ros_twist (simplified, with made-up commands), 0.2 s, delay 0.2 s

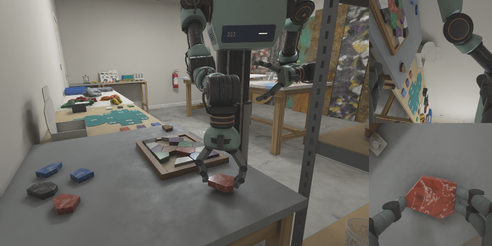R 589 -206 34, 0 0 -100, 28 96 0, 64, tips 0 -41 145, 12 41 146, -12 40 146. L 203 29 252, 0 -99 -15, -4 -15 99, 126, tips 0 75 145, 12 -74 147, -12 -74 147. Base. Camera 1082 -313 328, -96 3 -27, 4 100 -3

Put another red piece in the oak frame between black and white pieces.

right_twist: {linear: {x: -0.206, y: -0.116, z: 0.037}, angular: {x: 0.00, y: -0.01, z: -0.56}}
right_gripper: {position: 0.049}
right_thumb: {thumb_x: 0.000, thumb_y: 0.000, thumb_z: 0.000}
right_index: {index_x: 0.000, index_y: 0.000, index_z: 0.000}
right_middle: {middle_x: 0.000, middle_y: 0.000, middle_z: 0.000}
left_twist: {linear: {x: 0.000, y: 0.000, z: 0.000}, angular: {x: 0.00, y: 0.00, z: 0.00}}
left_gripper: {position: 0.126}
left_thumb: {thumb_x: 0.000, thumb_y: 0.000, thumb_z: 0.000}
left_index: {index_x: 0.000, index_y: 0.000, index_z: 0.000}
left_middle: {middle_x: 0.000, middle_y: 0.000, middle_z: 0.000}
cmd_vel: {linear: {x: 0.000, y: 0.000}, angular: {z: 0.00}}
